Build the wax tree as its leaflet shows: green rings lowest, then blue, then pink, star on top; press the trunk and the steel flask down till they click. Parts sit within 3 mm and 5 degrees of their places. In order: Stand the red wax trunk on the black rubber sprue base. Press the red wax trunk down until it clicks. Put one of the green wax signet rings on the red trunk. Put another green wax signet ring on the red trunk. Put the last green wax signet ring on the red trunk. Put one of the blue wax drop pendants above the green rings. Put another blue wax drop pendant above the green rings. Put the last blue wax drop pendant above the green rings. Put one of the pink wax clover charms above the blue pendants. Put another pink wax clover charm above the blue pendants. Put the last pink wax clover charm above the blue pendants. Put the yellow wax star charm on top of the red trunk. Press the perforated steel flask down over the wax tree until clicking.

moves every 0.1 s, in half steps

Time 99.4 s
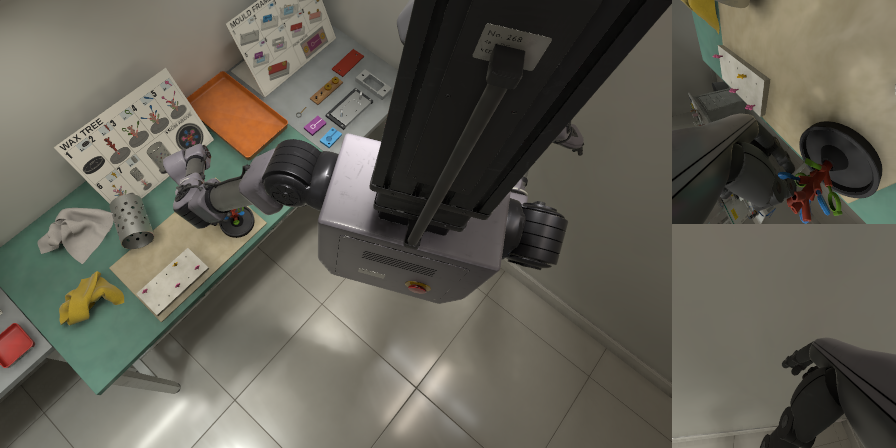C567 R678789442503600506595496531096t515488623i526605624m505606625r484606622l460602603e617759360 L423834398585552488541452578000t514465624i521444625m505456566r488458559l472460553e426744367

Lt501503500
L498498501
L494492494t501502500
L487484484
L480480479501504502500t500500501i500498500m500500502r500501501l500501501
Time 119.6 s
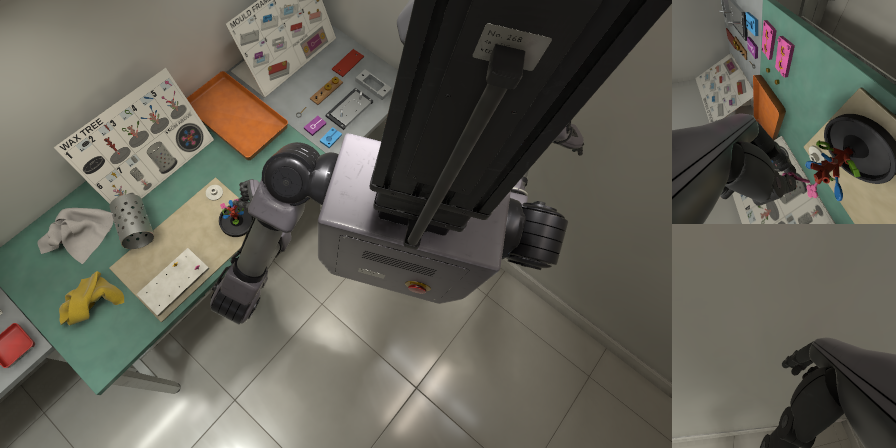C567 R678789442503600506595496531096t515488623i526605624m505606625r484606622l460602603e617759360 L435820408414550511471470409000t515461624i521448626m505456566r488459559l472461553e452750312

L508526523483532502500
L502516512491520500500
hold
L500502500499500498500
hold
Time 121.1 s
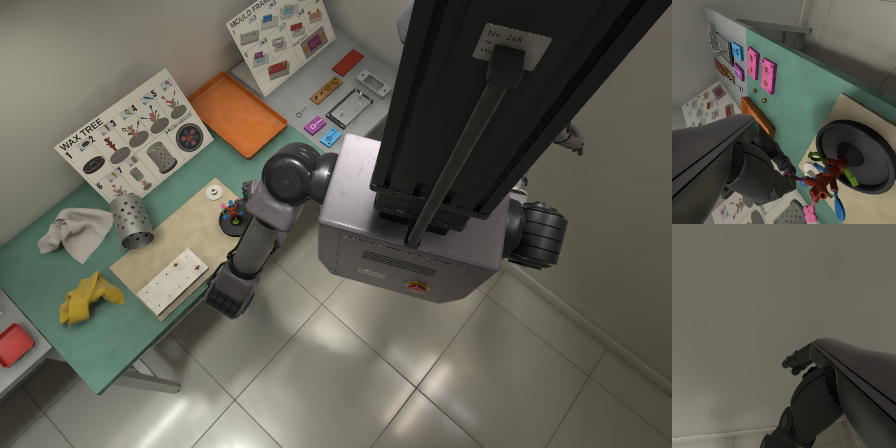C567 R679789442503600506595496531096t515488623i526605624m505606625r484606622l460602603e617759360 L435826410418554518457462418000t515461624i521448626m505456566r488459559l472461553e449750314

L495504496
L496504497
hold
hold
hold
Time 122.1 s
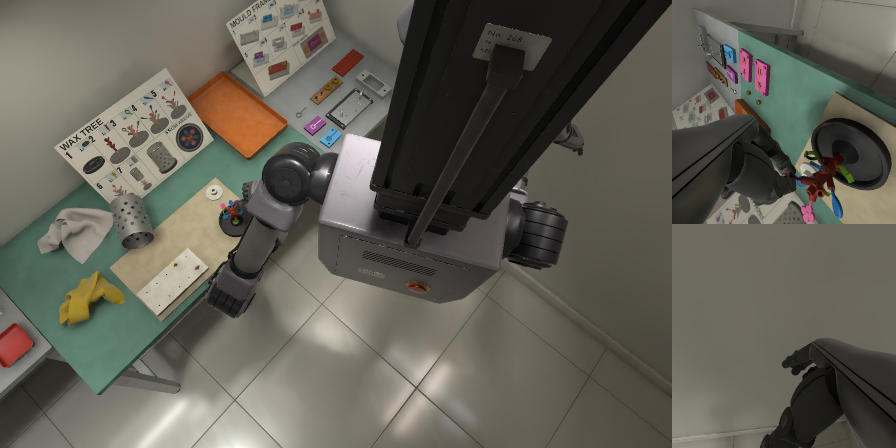C567 R678789442503600506595496531096t515488623i526605624m505606625r484606622l460602603e617759360 L434827410417554517456457421000t514462625i521447626m505456566r488459559l472461553e449750315

Lt500501500i500499500
Li500499500
Lt500503500i500497500
Lt501505500i501494500m500500502r500501502l500501502
Lt501504500m500500505r500501504l500501504
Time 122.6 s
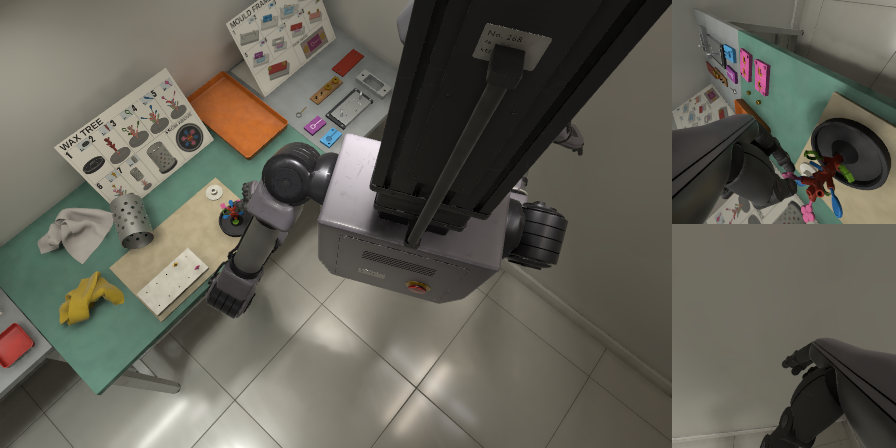C567 R678789442503600506595496531096t515488623i526605624m505606625r484606622l460602603e617759360 L434827409417554517456457421002t514466625i521443626m505456567r489459560l473461554e449750315

Lt501501500i501497500m500500506r500501505l500501504
L501498502t500499500m500500505r500500505l500501504
L508492507t500498500m500500503
L514486513m500500502
L517482518499498498500
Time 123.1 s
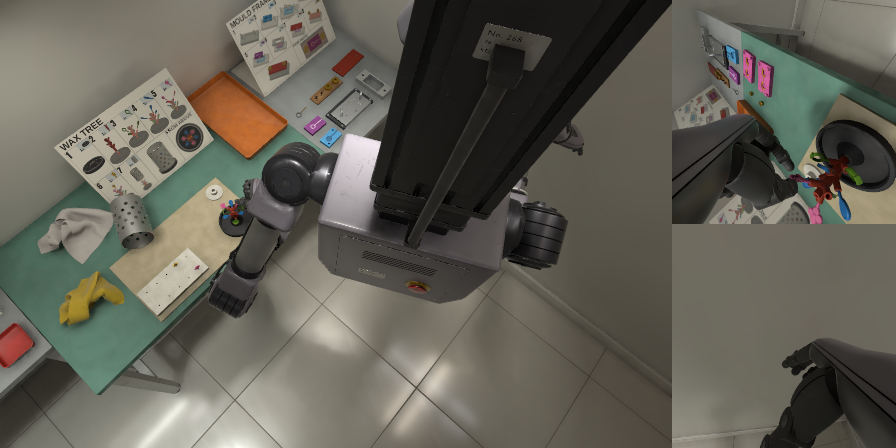C567 R679789442503600506595496531096t515488623i526605624m505606625r484606622l460602603e617759360 L436825411417554517456457421002t515466625i521441626m505456573r489460566l473462559e450751315

L516482516499494498500t500501500m500500501
L516478509503482496500t500503500i500498500
L514476497504470495500
L508474482509464495500
L499474469512464496500
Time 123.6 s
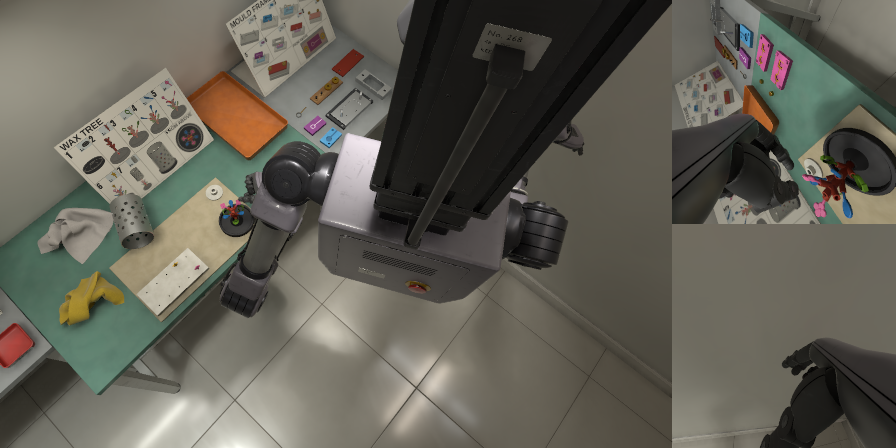C567 R679789442503600506595496531096t515488623i526605624m505606625r484606622l460602603e617759360 L439819410418557501473462412006t515468625i522439626m505456574r489460566l473462559e456754316

L484476454514464497500
L473484451517466498500
L462494448518466499500
L456504449518468499500
L451514452519468501500
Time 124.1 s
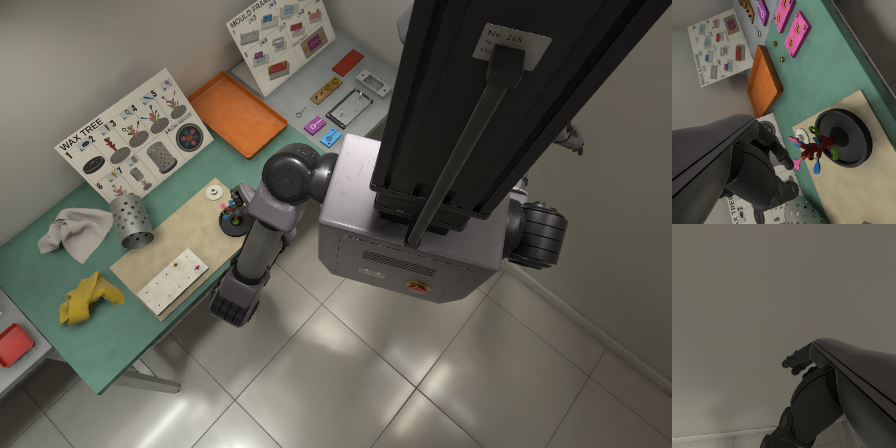C567 R679789442503600506595496531096t515488623i526605624m505606625r484606622l460602603e617759360 L432817398421560487497475403006t515468625i522439626m505456574r489460566l473462559e452748310

L449520452517466502500
L451526456518466504500
L454528461518466504500
L457532462518466504500
L460530465518466504500
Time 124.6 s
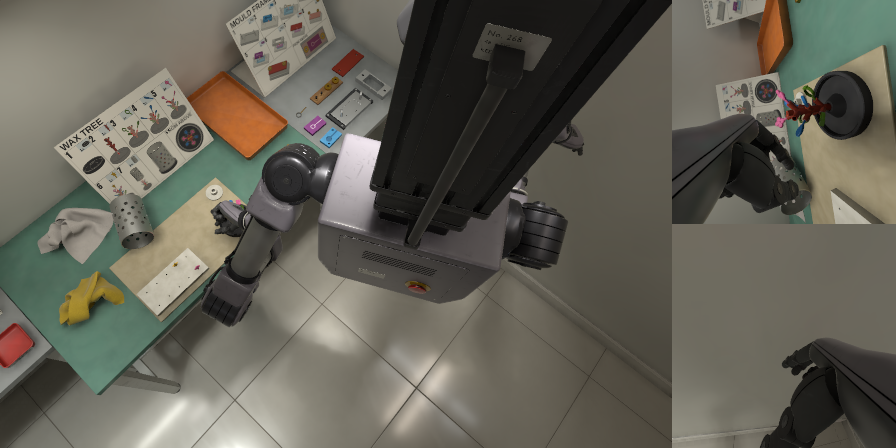C567 R678789442503600506595496531096t515488623i526605624m505606625r484606622l460602603e617759360 L419824385426561472531493405006t515468625i522439626m505456574r489460566l473462559e448746310

L465528464516466505500
L468526465517468507500
L470524462517468507500
L472522461517468507500
L472520461517466507500
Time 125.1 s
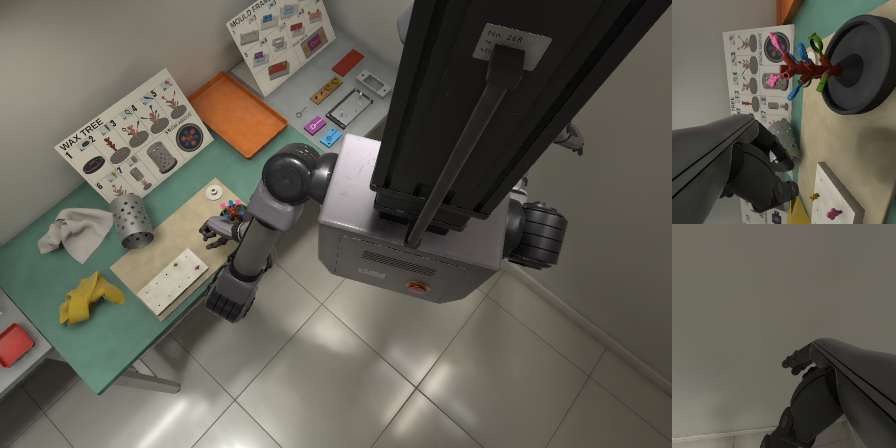C567 R679789442503600506595496531096t515488623i526605624m505606625r484606622l460602603e617759360 L411830376432563462554508416006t515468625i522439626m505456574r489460566l473462559e449749312

L472518461518466508500
L472516461516468509500
L472516461518468508500
L476516465518470508500
L478516469518470508500
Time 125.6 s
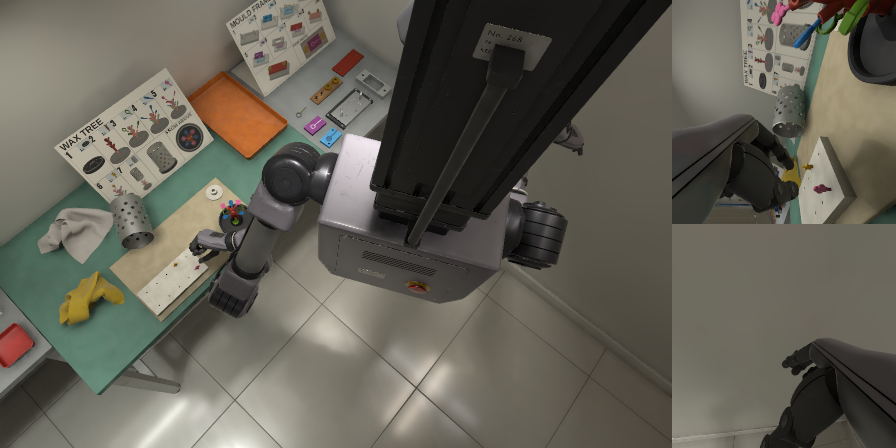C567 R678789442503600506595496531096t515488623i526605624m505606625r484606622l460602603e617759360 L404835365441565453576527441006t515468625i522439626m505456574r489460566l473462559e450751315

L483518473518468508500
L487516480517470507500
L493510488512480505500
L497504495
hold
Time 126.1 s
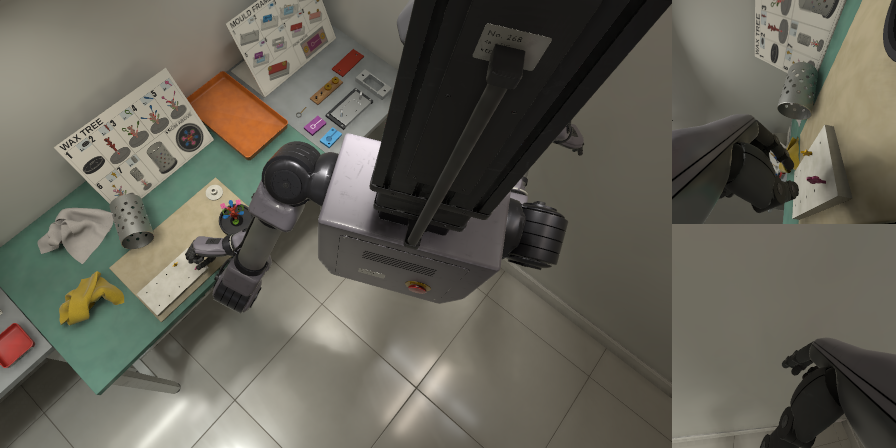C567 R679789442503600506595496531096t515488623i526605624m505606625r484606622l460602603e617759360 L402838361446568450584535458006t515468625i522439626m505456574r489460566l473462559e452754319

L500500500
hold
L501508502
L499516503499502498500
L499524503
L500528500
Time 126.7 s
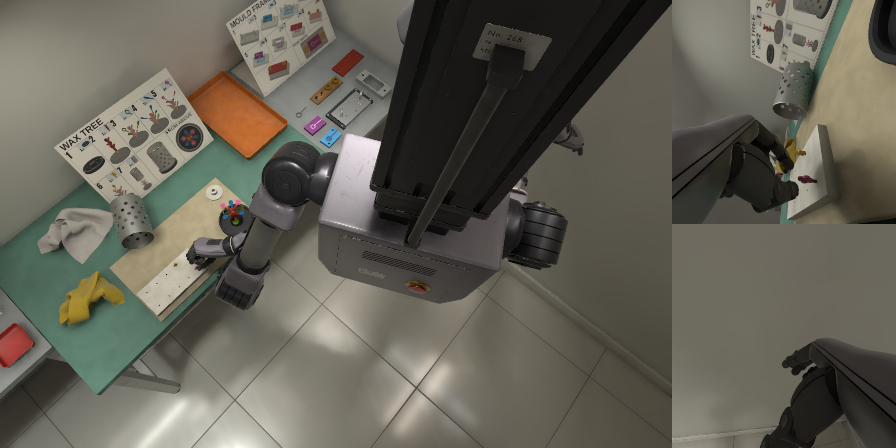C567 R678789442503600506595496531096t515488623i526605624m505606625r484606622l460602603e617759360 L402842361446568450583535457006t515468625i522439626m505456574r489460566l473462559e453755320

L502526499
L500522500
L500514500
L500508500
L500504500
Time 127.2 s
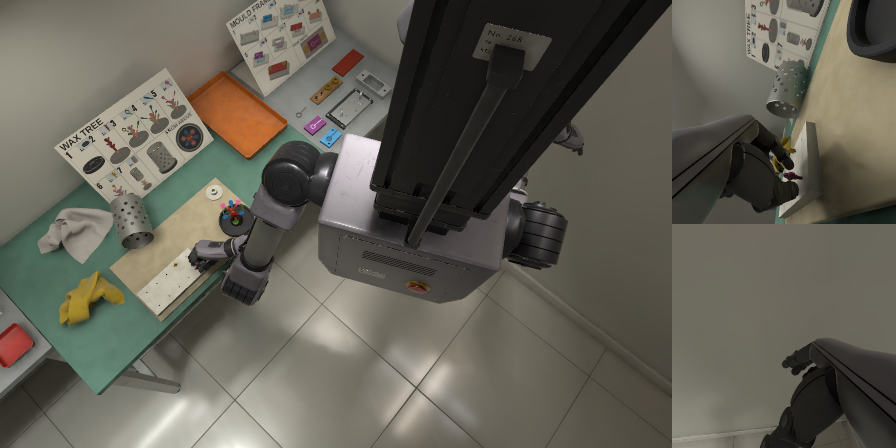C567 R679789442503600506595496531096t515488623i526605624m505606625r484606622l460602603e617759360 L402846361446568450583535457006t515468625i522439626m505456574r489460566l473462559e455758323

hold
hold
Lt500496500i500504500
Lt500493500i499507500
Li499507499
Lt500494499i499508499
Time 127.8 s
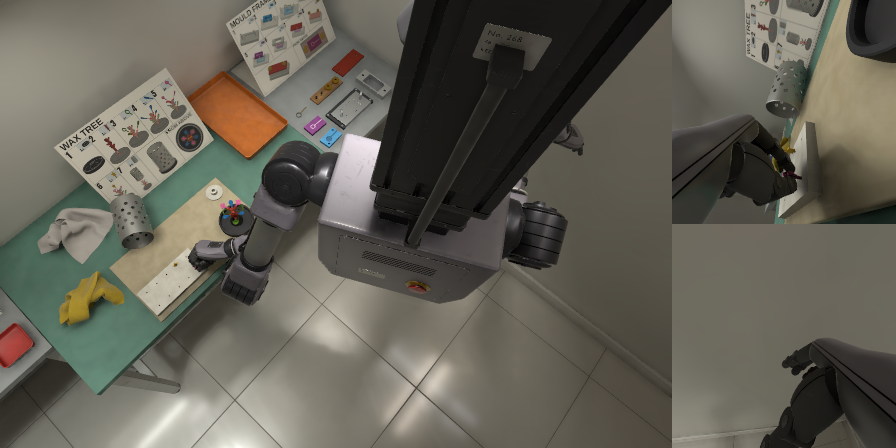C567 R679789442503600506595496531096t515488623i526605624m505606625r484606622l460602603e617759360 L402846361446568450583535457000t515462625i521446626m505456574r489460566l473462559e455758324

Lt500494499
L500494500t501496499i500504499
L500488500t501494498i499506497m500500497r500500498l500500498
L500484500r500500497
L500480500t501492498i499508498m500500497l500500497
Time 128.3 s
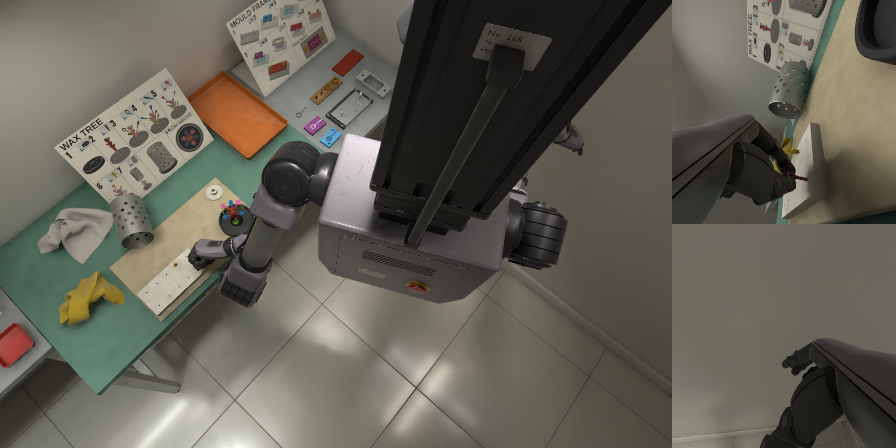C567 R679789442503600506595496531096t515488623i526605624m505606625r484606622l460602603e617759360 L402843361446568450583534457000t514461624i521447626m505456571r489460563l473462557e454757322

L500478500m500500497r500500497
L500480500m500500497r500500497l500500498
L500488500
Lt503493498m500500497r500499498l500499498
hold
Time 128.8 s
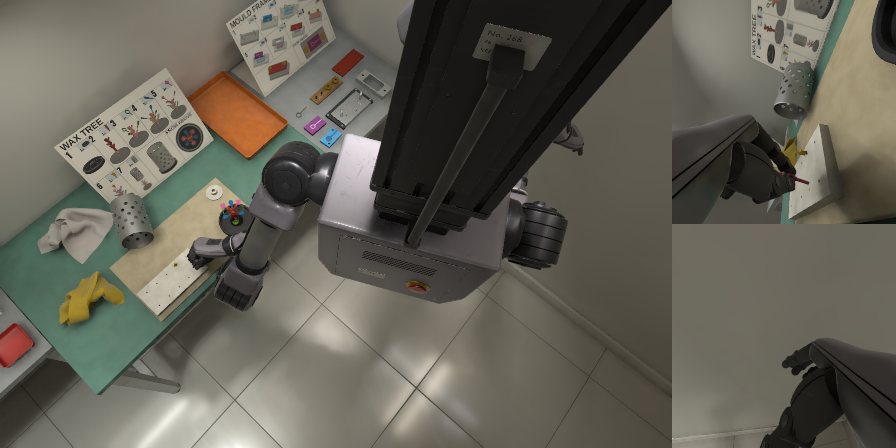C567 R679789442503600506595496531096t515488623i526605624m505606625r484606622l460602603e617759360 L402840361446568450583534457000t513461625i521449626m505456568r489459560l473462555e452755320

hold
L511492512511506508500
L524484523523512513500
L537482530528514514500
L539482534529516516500
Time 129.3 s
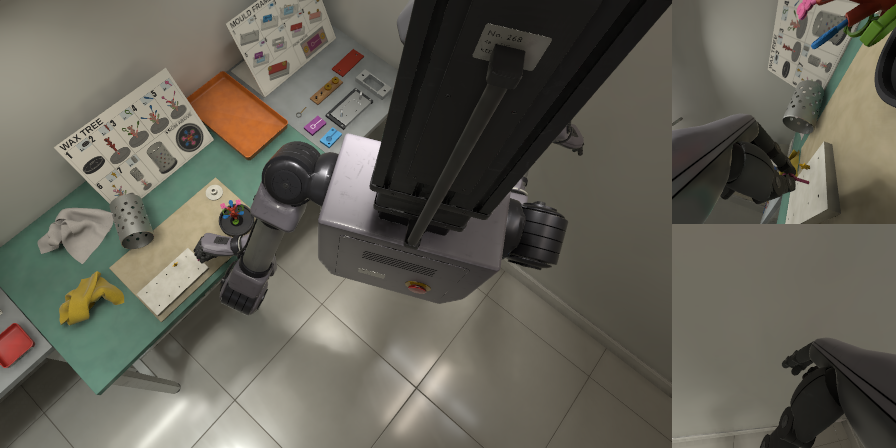C567 R679789442503600506595496531096t515488623i526605624m505606625r484606622l460602603e617759360 L407837366437570466577548457000t513461625i521449626m505456566r488459559l473462554e455755318

L539482538529516516500
L542482539529516516500
L543482541529516516500
L544482540529516516500
L543480541531518515500
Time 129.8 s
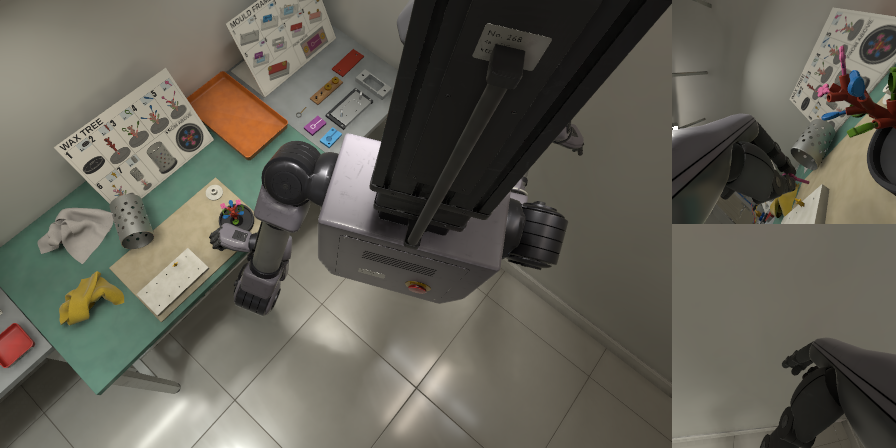C567 R679789442503600506595496531096t515488623i526605624m505606625r484606622l460602603e617759360 L418832378424565494562569463000t513461625i521449626m505456566r488459559l473462554e463758318

L543480541531518515500
L542480539529516516500t504492498l500499499
L542482539528516514500
L539482538530518513500
L537484535530518513500
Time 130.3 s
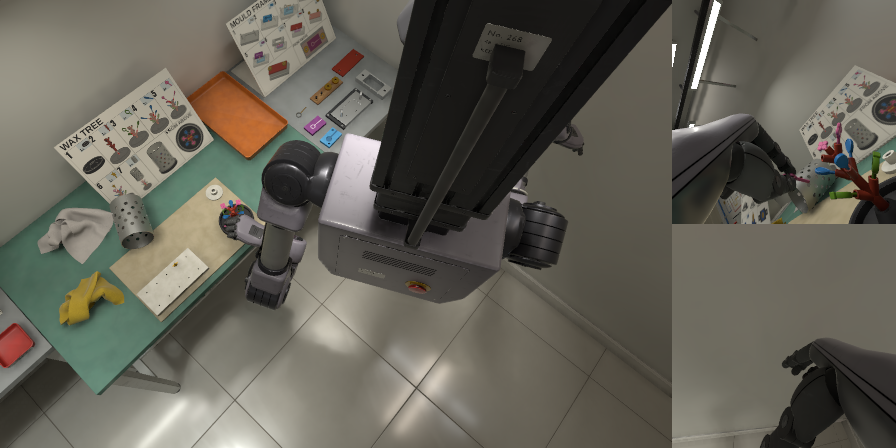C567 R678789442503600506595496531096t515488623i526605624m505606625r484606622l460602603e617759360 L428826389418552522547585475000t514462625i521449626m505456566r488459559l472461553e468761322

L531486528528518514500
L524490523526516513500
L511496512515510508500
hold
L500500500
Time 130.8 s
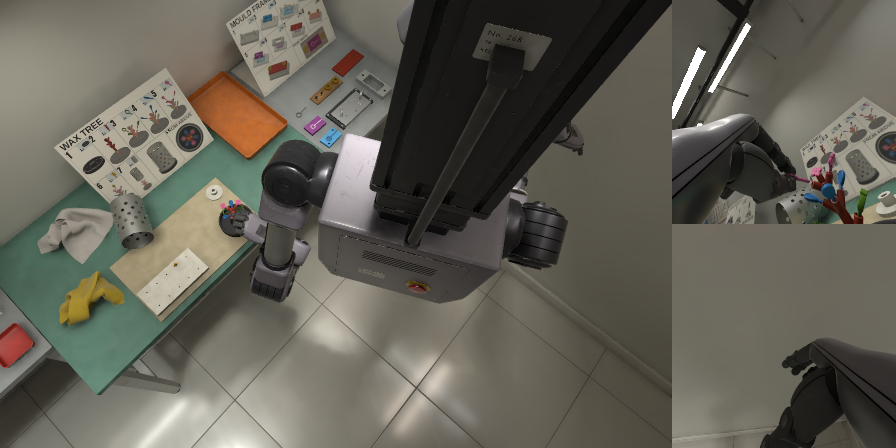C567 R678789442503600506595496531096t515488623i526605624m505606625r484606622l460602603e617759360 L432824394417541537538591484000t514462625i521449626m505456566r488459559l472461553e471763326

hold
hold
L496500502493502499500
L495500503487504498500
L495500503487502498500
L499500503493502499500
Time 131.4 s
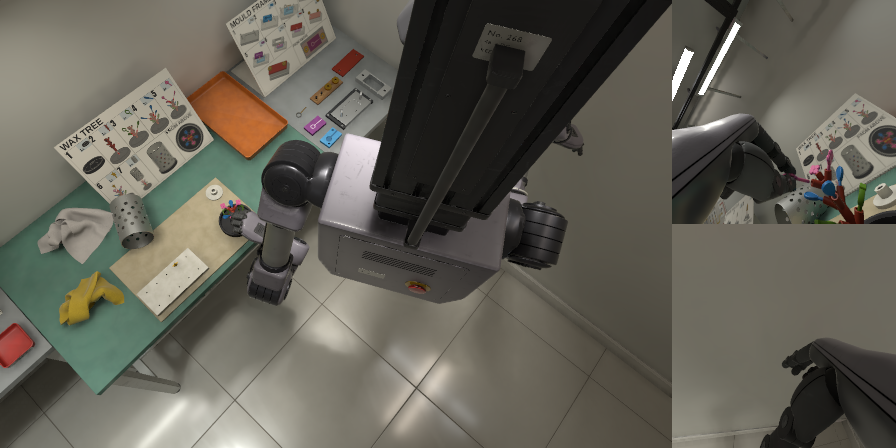C567 R678789442503600506595496531096t515488623i526605624m505606625r484606622l460602603e617759360 L431824394418545535539589477000t514462625i521449626m505456566r488459559l472461553e469762324

L501500502
hold
hold
hold
L498500501497500499500
L498502501497502499500
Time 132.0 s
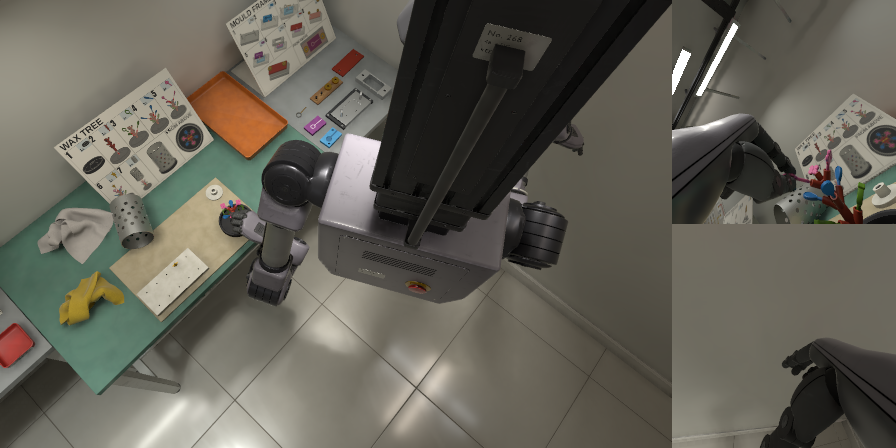C567 R679789442503600506595496531096t515488623i526605624m505606625r484606622l460602603e617759360 L431824395418545535539589476000t514462625i521449626m505456566r488459559l472461553e469762324

L497504504
L498506505
L498508508
L498508508
L499506507
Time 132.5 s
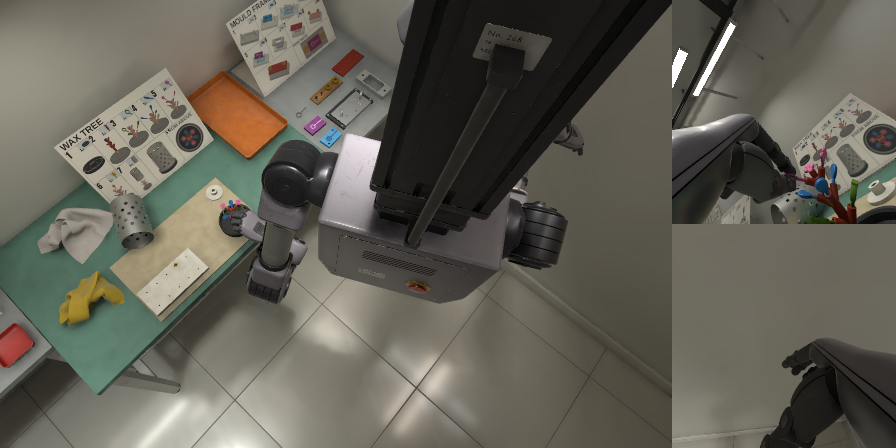C567 R679789442503600506595496531096t515488623i526605624m505606625r484606622l460602603e617759360 L431826396418546536539589475000t514462625i521449626m505456566r488459559l472461553e469763326

L499504507499500498500
hold
hold
hold
hold
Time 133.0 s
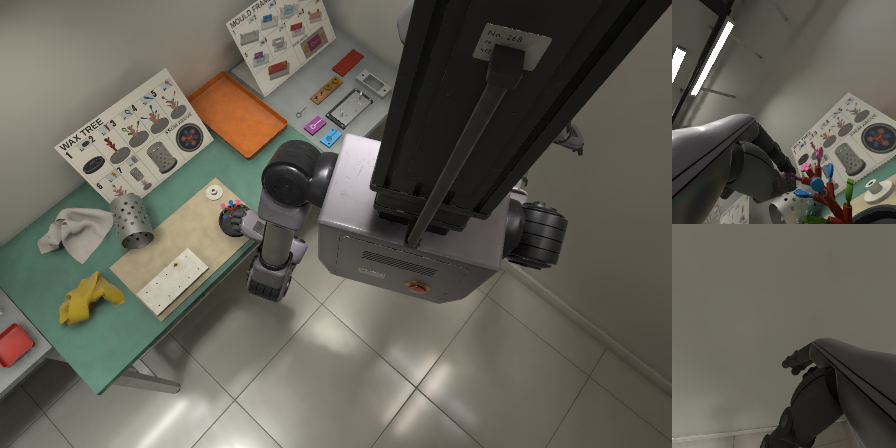C567 R678789442503600506595496531096t515488623i526605624m505606625r484606622l460602603e617759360 L431826397419546535540588475000t514461625i521449626m505456566r488459559l472461553e469763326

L500502500505500502500
L501504497511500503500t503493498i500504498
Lt501498500i500501500
Lt500501500i500499500
hold
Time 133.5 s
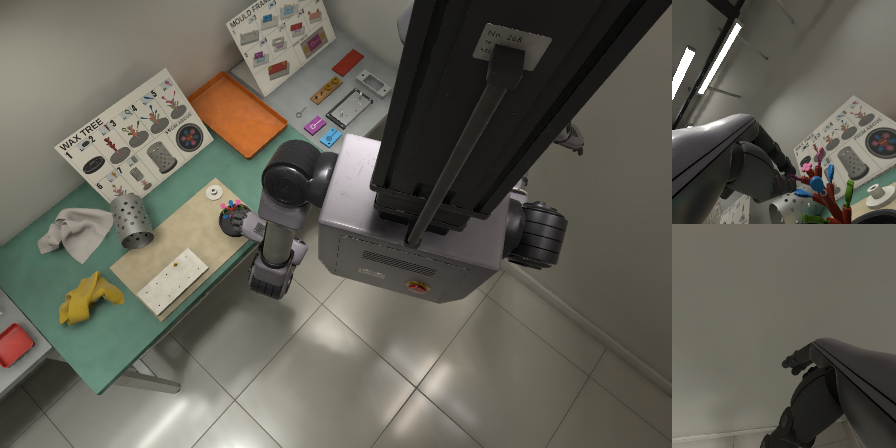C567 R679789442503600506595496531096t515488623i526605624m505606625r484606622l460602603e617759360 L431827396418543538538590479000t514463625i521449626m505456566r488459559l472461553e469764328

Lt500500499
Lt501500500i500498501
Lt501502500i501495501
Lt501506500i501486501m500500502r500501502l500501502
Lt501506499i501485500m500500505r500501504l500501504
